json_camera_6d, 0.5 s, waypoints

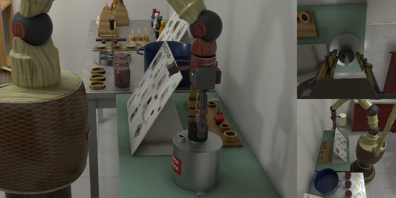R 139 72 1213, -2 92 40, 9 40 -91, 62. Camera 1510, 1 -92 -39
{"arm": {"position": [0.139, 0.072, 1.213], "rotation": [0.996, -0.017, 0.091, 0.090, 0.400, -0.912], "gripper": 0.062}}

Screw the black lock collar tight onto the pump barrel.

{"arm": {"position": [0.139, 0.071, 1.213], "rotation": [0.392, -0.360, 0.847, 0.920, 0.178, -0.350], "gripper": 0.062}}
